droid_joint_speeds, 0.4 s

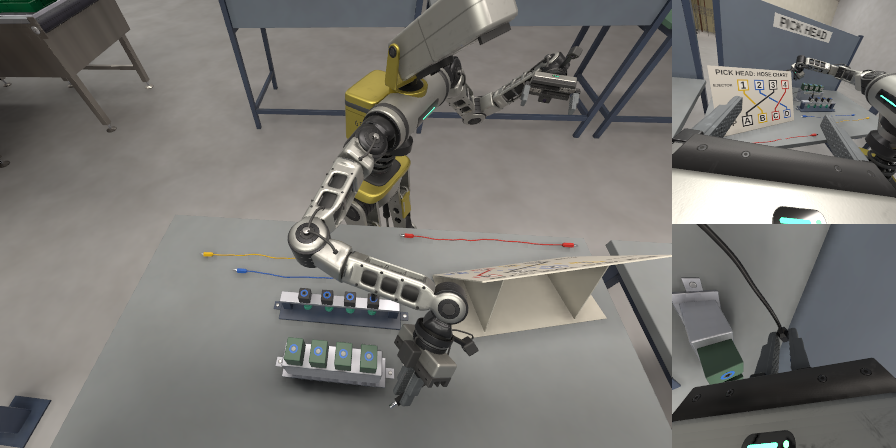R joints 57 80 -56 95 -139 96 -44, 412 -612 170, 7 -69 -72, 79 -40 46, 15. L joints 18 39 23 117 -57 86 -37, 366 223 335, 20 -98 -7, -98 -20 -1, 110. Torso joints 466. Base. Camera 387 -743 842, -39 45 -80, 79 61 -5

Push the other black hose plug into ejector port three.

[-0.10, 0.58, 0.12, 0.48, 0.30, -0.05, 1.84, 1.00, 0.00, 0.00, 0.00, 0.00, 0.00, 0.00, 0.00, 0.00, 0.000, 0.000, 0.000, 0.000]
